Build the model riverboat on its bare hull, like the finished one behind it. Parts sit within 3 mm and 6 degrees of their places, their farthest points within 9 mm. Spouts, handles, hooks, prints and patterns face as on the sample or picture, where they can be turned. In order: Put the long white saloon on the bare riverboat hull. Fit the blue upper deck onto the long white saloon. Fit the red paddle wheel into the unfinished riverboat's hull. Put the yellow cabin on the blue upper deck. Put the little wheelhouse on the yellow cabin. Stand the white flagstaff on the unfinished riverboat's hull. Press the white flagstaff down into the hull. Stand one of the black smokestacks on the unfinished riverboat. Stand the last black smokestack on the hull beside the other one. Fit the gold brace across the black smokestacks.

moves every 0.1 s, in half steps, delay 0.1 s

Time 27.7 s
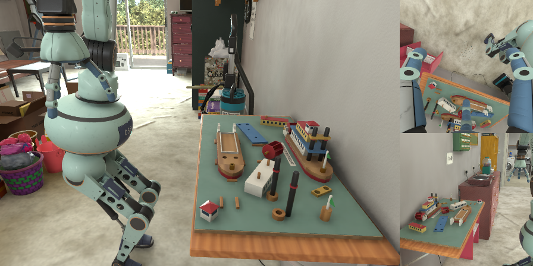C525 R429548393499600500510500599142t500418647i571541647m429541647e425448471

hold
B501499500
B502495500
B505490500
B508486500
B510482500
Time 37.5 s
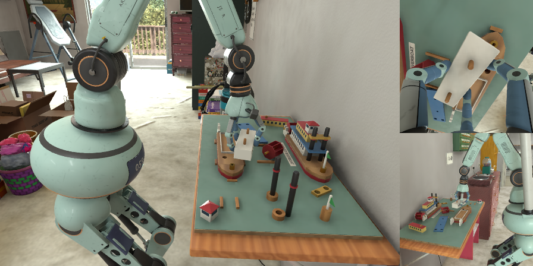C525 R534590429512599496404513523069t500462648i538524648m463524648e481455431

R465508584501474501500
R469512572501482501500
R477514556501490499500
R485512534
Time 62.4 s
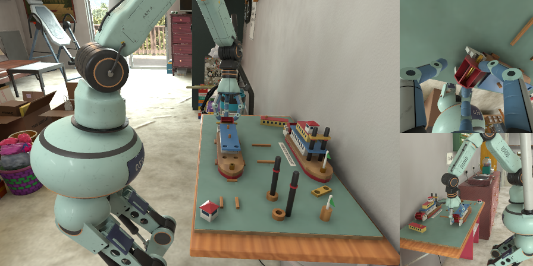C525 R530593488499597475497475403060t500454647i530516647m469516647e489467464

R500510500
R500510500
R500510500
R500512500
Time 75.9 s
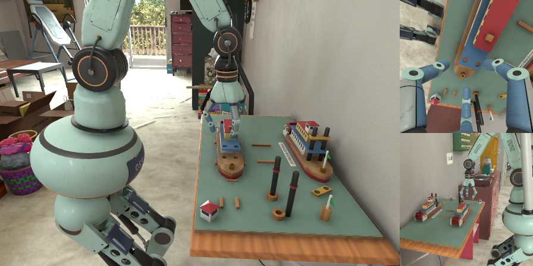C525 R522580424505600501598495480066t500458647i536520646m464520647e467448429

R479516401499530504500
R479516401499528504500
R477518399499528504500
R477520399499528504500
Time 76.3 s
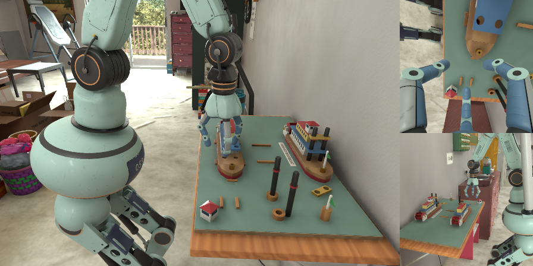C525 R517583403503600501591498459067t500458647i536520646m464521647e469450423

R479522401497528503500
R479526401497524503500
R479528404499520501500
R483526422499512501500
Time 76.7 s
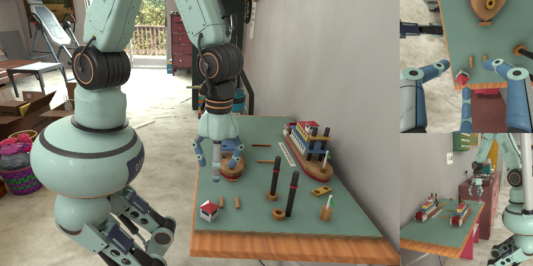C525 R512587381501600500581500441067t500458647i536520646m464521647e474454413

R485524442499506501500
R492522466
R497516483
R499508493497500500500
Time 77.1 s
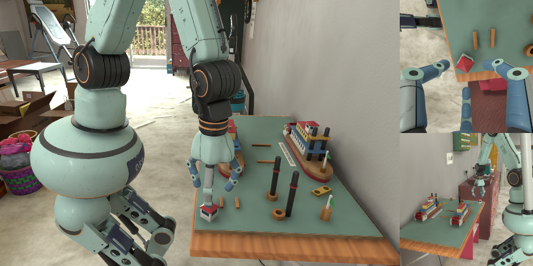C525 R509592368500600501577500436067t500458647i536520646m464521647e477458404

hold
hold
R499520504t500505500i496498500m504497500
R497542506
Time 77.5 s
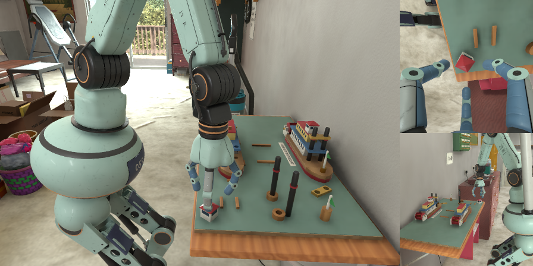C525 R508593367500600500577500436067t500458647i536520646m464521647e478458403

R497552503t500505500i496498500m504497500
R499550501t500505500i496498500m505498500
R499538501t500505500i496498500m505498500
R500520500t500505500i496498500m505498500
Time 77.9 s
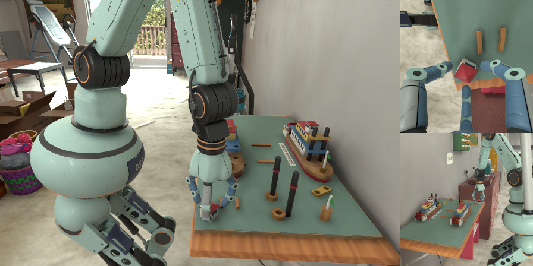C525 R508604368500600500577500436055t500465647i531518646m469518647e484464399

R500508500500500500500t500505500i496498500m504497500
Rt500505500i496498500m504497500
Rt500505500i496498500m504497500
Rt500505500i496498500m504498500
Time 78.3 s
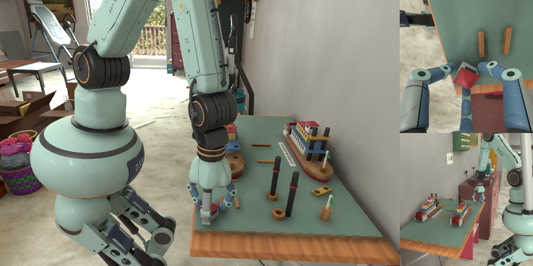C525 R508606368500600500577500436043t500471647i527516646m474515647e485466397

Rt500505500i496498500m505498500
Rt500505500i496498500m505498500
Rt500505500i496498500m504497500
Rt500502499i498498499m503498499
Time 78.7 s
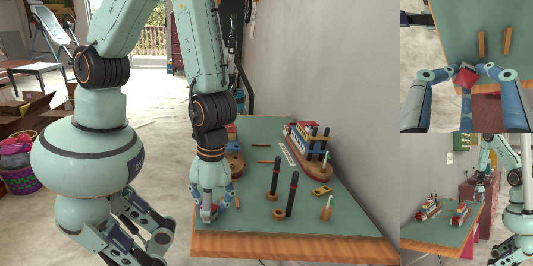C525 R508606368500600500577500436033t500478647i523513647m479512647e485466397

Rt500506497i492495496m508495496
Rt500510495i486492494m514492493
Rt500512495i485492493m515492492
hold
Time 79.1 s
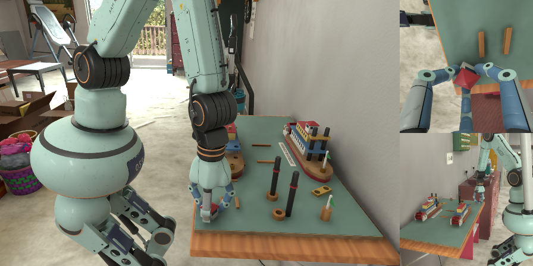C525 R508606368500600500577500436029t500479646i522512646m480511646e485466397

hold
R500488503
R503474509
R508464528500496500500
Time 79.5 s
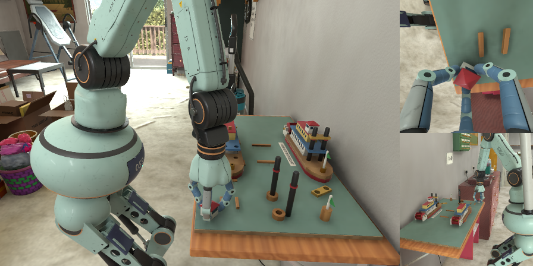C525 R508605368500600500577500436029t500480646i522512646m481511646e484465398

R512460552500492500500
R517460572501486501500
R521460585501480501500
R521460591500476500500
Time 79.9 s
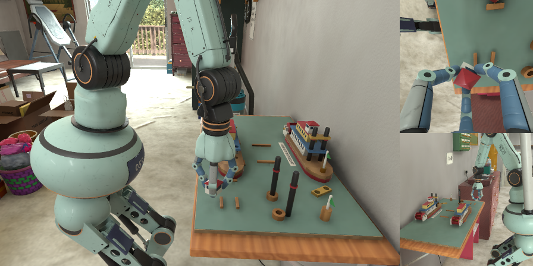C525 R511596381500600500582500443029t500480646i522512646m481511646e480459407

R521462594500474500500
R523466595503472500500
R523468592503470500500
R526468595501468499500
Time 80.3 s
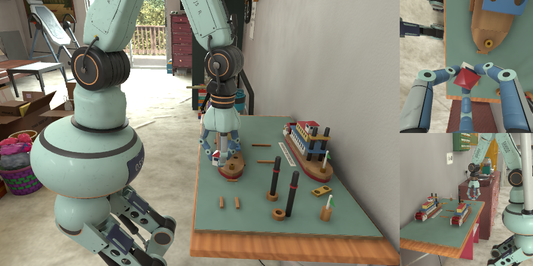C525 R516588401500600499592500461029t500480646i522512646m481511646e475453420

R524470596503468500500
R523472595503472500500
R523474595503474500500
R524478596503476500500
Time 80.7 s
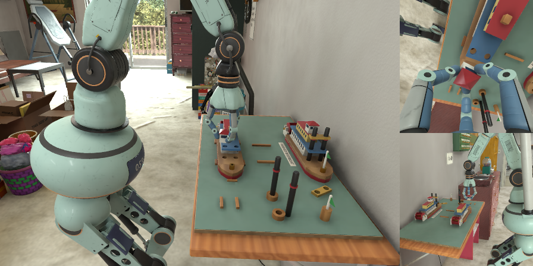C525 R521581422500600499599500483029t500480646i522512646m481511646e470450428

R523480595501480499500
R520486581501486499500
R516494562503492500500i485493493m515494493
R511502540
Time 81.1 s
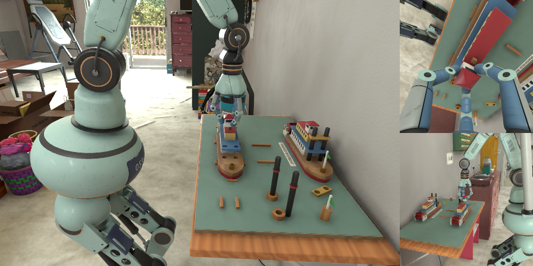C525 R526578441501600499600499496029t500480646i522512646m481511646e469449433

R504506521
R503506509
hold
hold
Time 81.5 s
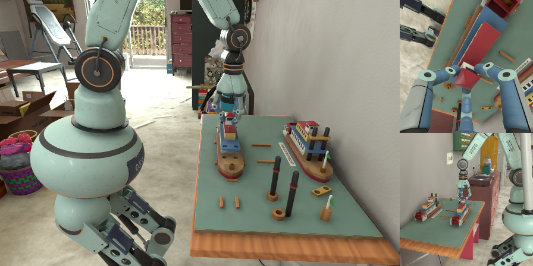C525 R527579445500600500600500497029t500480646i522512646m481512646e472450434

R500500500
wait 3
R501502496
R503504494
R503506494t500510496i484494493
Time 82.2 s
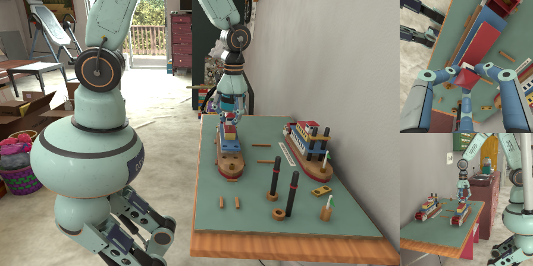C525 R527579445500600501600500497029t500480646i522512646m481512646e472450434

R501506496500502500500
R499508499
R500510500
R500510500
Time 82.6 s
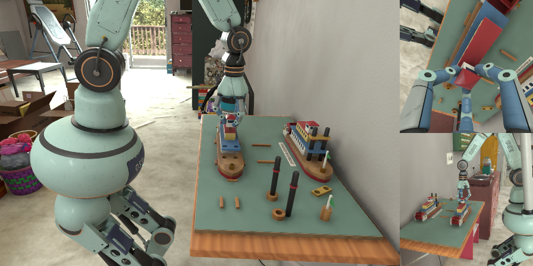C525 R527580444500600501600500496029t500480646i521513646m481512646e473451434

R500508500
R500508500
R500510500
R500510500
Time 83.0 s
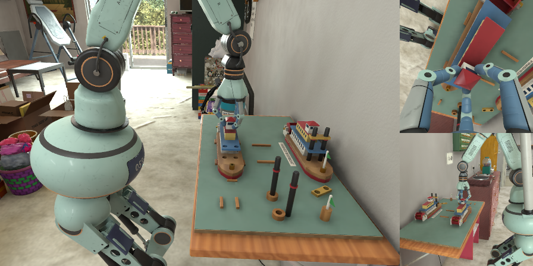C525 R527582444500600501600500496029t500480646i521513646m481512646e475451434

R500510500
R500512500
R500510500
hold
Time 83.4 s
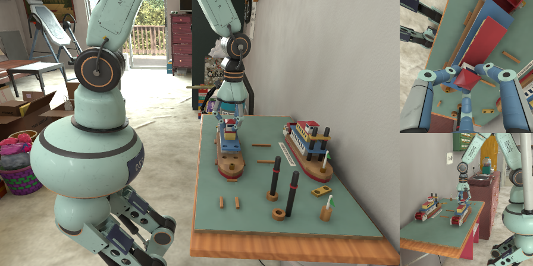C525 R527584444501600501600499496029t500480646i521513646m481512646e476452435

hold
R500504500t500505498i492496497m508497497
Rt500500501i499500500m501500500
R500504500t500498500i502501500m498501500
Rt500496500i503502500m497502500
R500502500t500488499i508505500m492505500
Rt500489500i509505500m491505500
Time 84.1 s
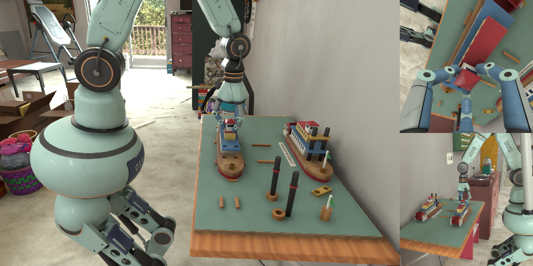C525 R527584444501600501600499496034t500478646i523514646m478513646e476452435

Ri504502500m495503500
hold
hold
R500488500t500504501i496497501m503498501
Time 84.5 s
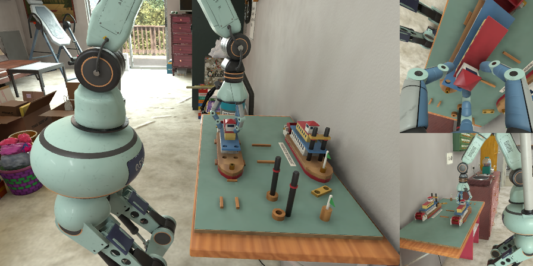C525 R527584444501600501600500496051t500467646i530518646m471517646e476452435

R500472500i492495501
R501452499t500505500i496498500m504498500
R507440490500498500500t500505500i495497500m505497500
R525448462500496500500t500503499i497498499m503498499
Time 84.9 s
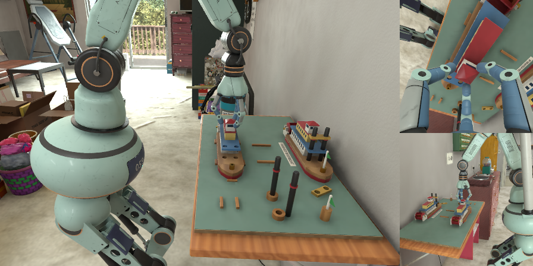C525 R527578444501600501600499496042t500471647i525514647m474515647e471450434

R542464434500496500500t500506498i492495497m508495497
R552480421500494500500t500501500i499500500m501499500
R555492416499490501500t500504499i496497499m505497499
R553500417499488501500t500498501i502501501m498501501
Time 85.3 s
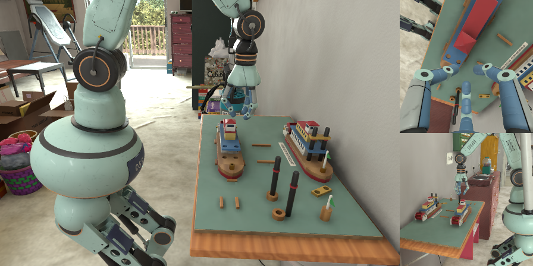C525 R535569432501600501600499500030t500477646i519511645m480512645e470450431

R555504416499488499500i502501501
R555506416499488499500t500498501
R555508416499488499500
R553510417497486500500
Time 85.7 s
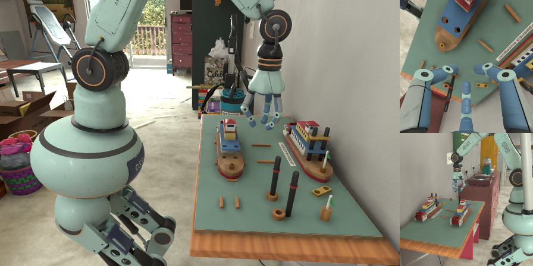C525 R547570413500600501600500509033t500475647i521512646m479512646e480455425

R552512419497486500500
R553516417499486499500
R553518417499488499500
R552520419499488499500
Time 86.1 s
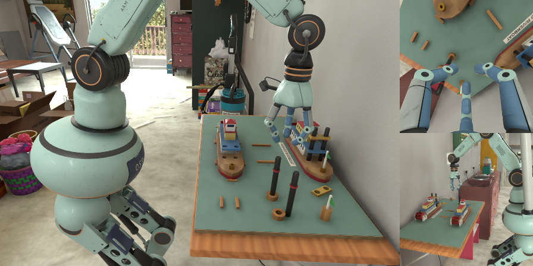C525 R559572395499600501598501520034t500475647i521512647m478512646e491463417

R552524419499488499500
R552528421499492499500
R548532426499494499500
R539534440499494499500
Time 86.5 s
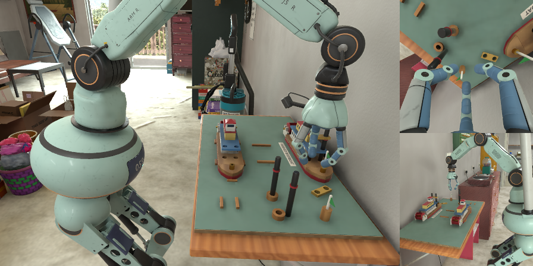C525 R571577377499600500596501527034t500475647i521512647m478512646e501475408

R527532457
R516526476
R507518490
hold
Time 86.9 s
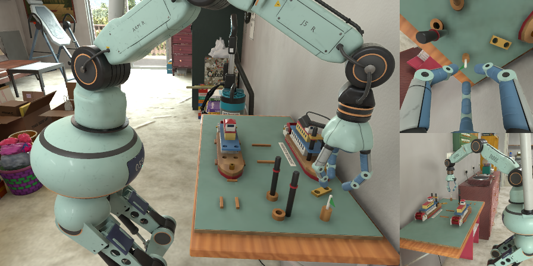C525 R577584367499600500595501530034t500475647i521512647m478512646e507486402

R500502500499500499500
hold
hold
R500512500t500505500i496498500m503498500
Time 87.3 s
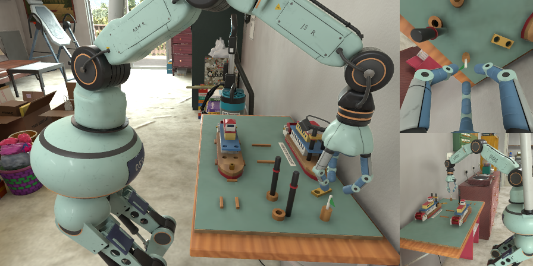C525 R577585366500600500595500530034t500475647i521512647m478512646e507487401

R500526500
R497540500500502500500t500505500i496498500m503498500
R497550500t500505500i496497500m504498500
R499546499t500505500i496497500
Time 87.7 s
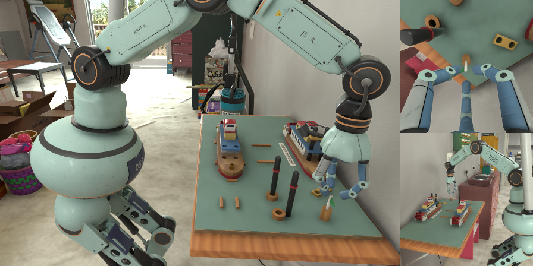C525 R577591366500600500596500530026t500480647i518510647m481511646e508489401

R500536500t500505500i496497500m504498500
R500522500t500505500i495498500m504498500
R500512500t500505500i495498500m504498500
R500506500t500505500i495498500m504498500
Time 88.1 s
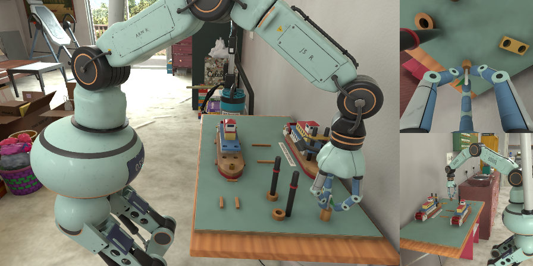C525 R577599366500600500596500529015t500486647i513507647m485509646e510493400

Rt500505500i495497500m504498500
Rt500505500i495497500m504498500
Ri497498500m504498500
Rt500500499i500499499m504497500
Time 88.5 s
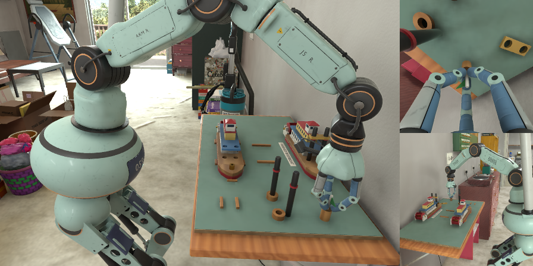C525 R577599366500600500596500529004t500492647i509505648m490506646e510493400

Rt500503498i497498498m501499499
Rt500507496i491495495m505497496
Rt500511495i487493493m509495494
hold
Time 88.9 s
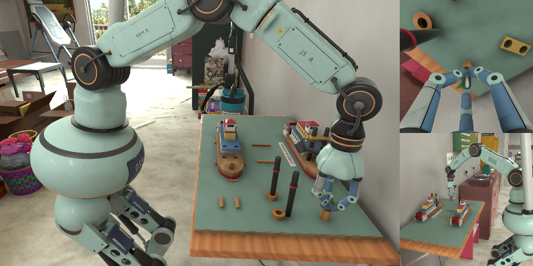C525 R577599366500600500596500529002t500492647i508505647m491505646e510493400

Rt500509496
R501496499
R501486499
R500470500
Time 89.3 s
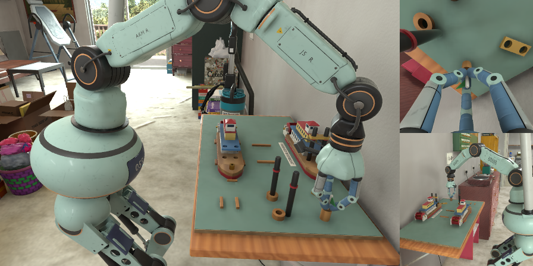C525 R577599366500600500596500529001t500493647i507505647m491505646e510493400

R500448500t500510495i487492492m511494494
R499428501t500509495i488492493m510494494
R493412507t500508496i489493494m509495495
R484402515
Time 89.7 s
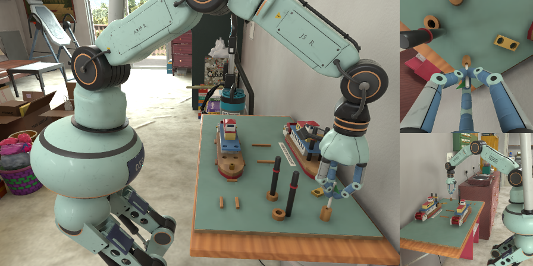C525 R577589366500600499596500529001t500494647i507505647m491505646e507487401

R467404529i488492492m510494494
R454420542t500510495i487492492m511493494
R441438554t500509495i488492492m510494494
R430460563500498500500t500510495i487492492m511494494
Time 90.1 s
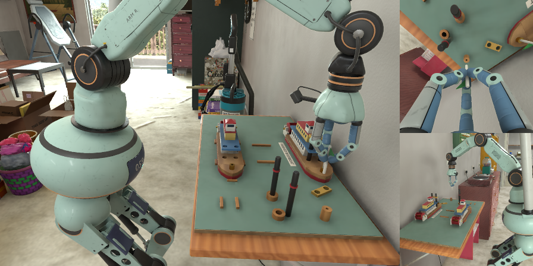C525 R570568372501600499596500529001t500494647i507504647m491505646e498473407

R423482567t500511494i486491491m513493492
R420500570i485491490
R421516568
R423528567
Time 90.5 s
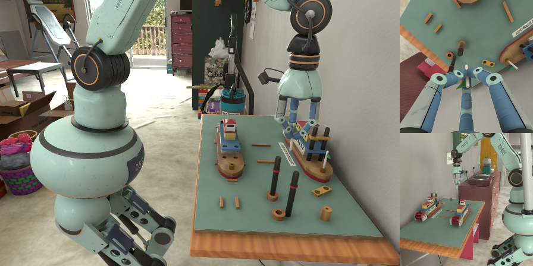C525 R554564387501600499595499530000t500494647i507504647m491505646e484458417

R426538564501500499500
R427546563
R433556557
R438564552t500509495i487492492m511494493
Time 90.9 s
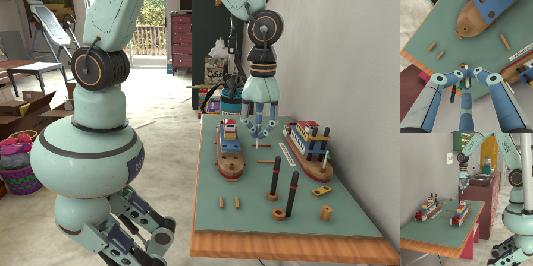C525 R537572401503600499595498530000t500494647i507504647m491505646e474452423

R454560539t500508496i488493493m510495494
R470554526t500510495i487492492m511494493
R484540513t500508496i488493493m510495495
R494524506i489494493
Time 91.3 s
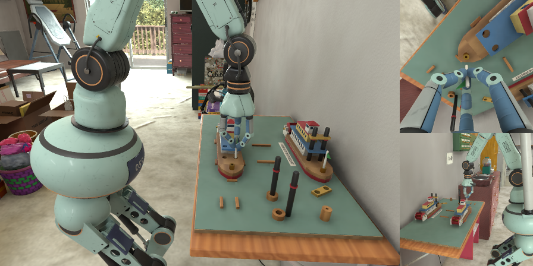C525 R526585410502600499595498530001t500494647i507504647m491505646e476452424

R499510501
R500504500
hold
hold
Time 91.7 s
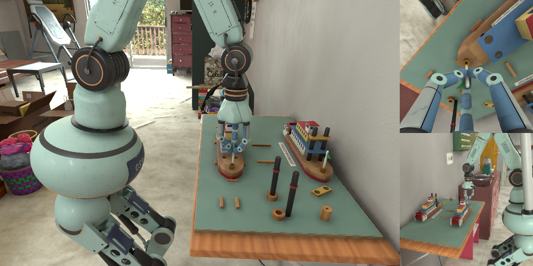C525 R526588411502600500595498530001t500494647i507505647m491505646e478454424

hold
hold
R499504499503498503500
R499508499504496504500
R500510500503496503500
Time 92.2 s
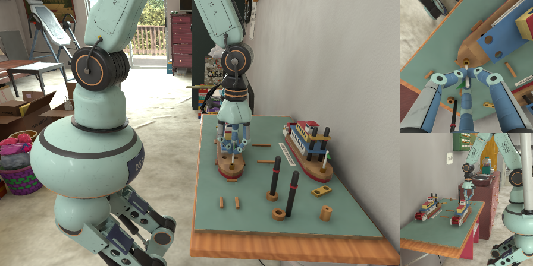C525 R526588411501600500595499531001t500494647i507505647m491505646e479454423

R500510500
R500510500
R500510500
R500510500
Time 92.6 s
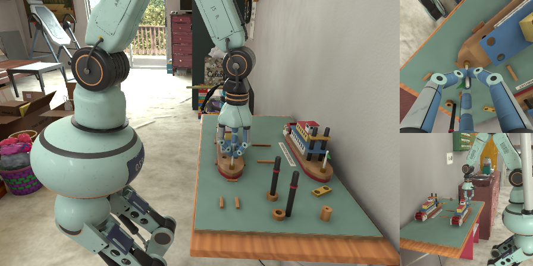C525 R525591411500600502595499532001t500494647i507505647m491505646e481455423

R500512500t500509495i488493493m512494493
R500514500t500510495i486492492m513493492
R500516500t500511494i485491491m514492491
R500498500
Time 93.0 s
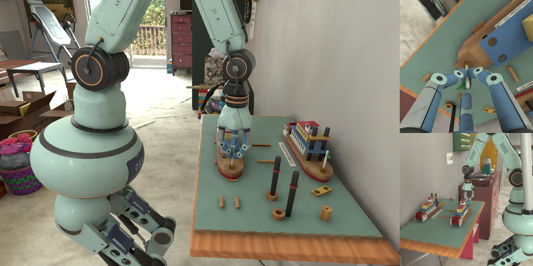C525 R526592411500600502595499532000t500494647i507505647m492505646e482456422

hold
hold
hold
hold
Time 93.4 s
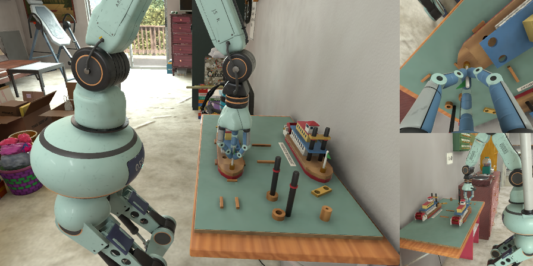C525 R526592411500600502595499532000t500494647i507504647m492505646e482456422

R500498500
Rt500507496i489494493m510495494
Rt500502499i497498498m503498498
R500496500t500499500i501501500m499501500
Rt500497500i503502500m497502500
Rt500494500i505503500m496502500
Rt500488499i508505499m491505500
Rt500491499i506503499m494503500
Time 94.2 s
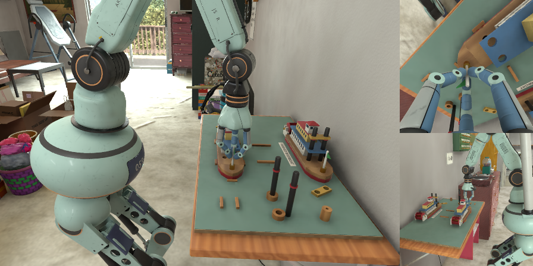C525 R526592411500600502595499532008t500490647i510506647m489507646e482456422

Rt500495500m498501501
hold
Rm501499500
hold
R500498500t500493500i506504500m494503500
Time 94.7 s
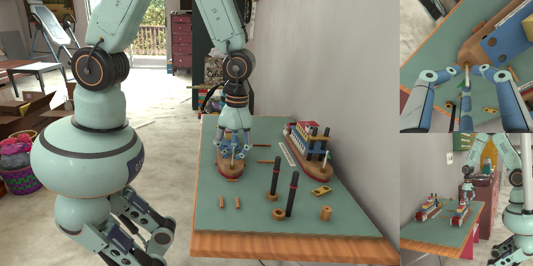C525 R526592411500600502595499532021t500481647i516509646m484509647e482456422

R500488500t500481500i516510500m483510500
R500476500t500475500i522513500m477513500
R500460500
R504450501
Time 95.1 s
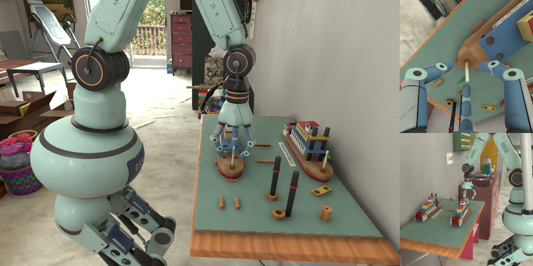C525 R526588411500600502595499532062t500460647i533519647m467519647e479455423

R525452509
R544464516497500500500m499501500
R546486516
R541504513
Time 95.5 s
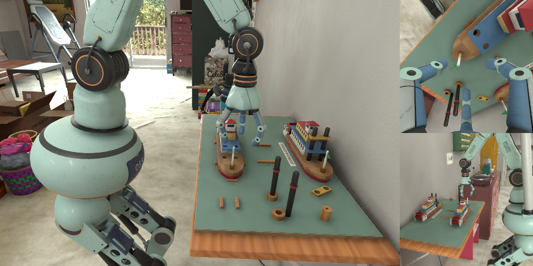C525 R532579413500600500595500532075t500455647i539523646m461523647e475452425

R525512509
R511510503499500499500
R503504500
R500502500500500500500
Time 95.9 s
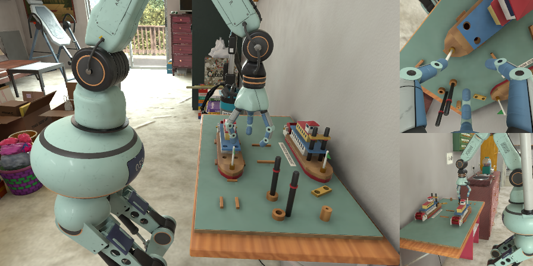C525 R537581414500600500595500532075t500455647i539523646m461523647e479454425

hold
hold
hold
R500504500
R501510499
